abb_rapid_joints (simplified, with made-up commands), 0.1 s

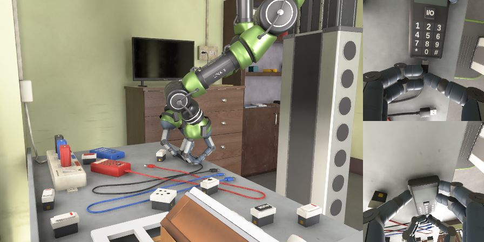R joints -1 -11 77 37 -35 163, 387 -123 740, -11 41 -91, -99 -5 10, 37, tips 0 -26 143, 12 31 146, -12 27 145. L joints -28 20 37 24 -94 22, 380 -9 727, -5 -10 -99, -100 -2 5, 0, tips 0 9 129, 12 -10 131, -12 -7 130. Torso joints 758. Base. Camera 796 774 1003, -41 -90 -16, -91 42 0
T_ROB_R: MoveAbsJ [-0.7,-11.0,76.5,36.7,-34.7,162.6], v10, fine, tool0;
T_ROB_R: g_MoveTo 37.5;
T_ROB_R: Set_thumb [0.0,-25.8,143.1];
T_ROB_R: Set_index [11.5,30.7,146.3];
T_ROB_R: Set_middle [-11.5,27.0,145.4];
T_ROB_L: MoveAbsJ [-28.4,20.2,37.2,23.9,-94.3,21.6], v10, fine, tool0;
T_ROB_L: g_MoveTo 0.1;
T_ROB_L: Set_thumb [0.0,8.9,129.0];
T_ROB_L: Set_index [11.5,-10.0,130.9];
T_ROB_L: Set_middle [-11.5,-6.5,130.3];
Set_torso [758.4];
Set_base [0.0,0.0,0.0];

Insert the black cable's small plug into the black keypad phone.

T_ROB_R: MoveAbsJ [-1.1,-11.2,76.1,36.9,-33.5,162.3], v20, fine, tool0;
T_ROB_R: g_MoveTo 22.5;
T_ROB_R: Set_thumb [0.0,14.3,122.0];
T_ROB_R: Set_index [11.5,-12.3,126.3];
T_ROB_R: Set_middle [-11.5,-9.2,130.3];
T_ROB_L: MoveAbsJ [-28.2,19.6,38.4,25.2,-94.1,23.6], v60, fine, tool0;
T_ROB_L: g_MoveTo 0.0;
T_ROB_L: Set_thumb [0.0,-17.0,103.0];
T_ROB_L: Set_index [11.5,13.0,113.9];
T_ROB_L: Set_middle [-11.5,14.0,114.9];
Set_base [0.0,-0.1,0.0];
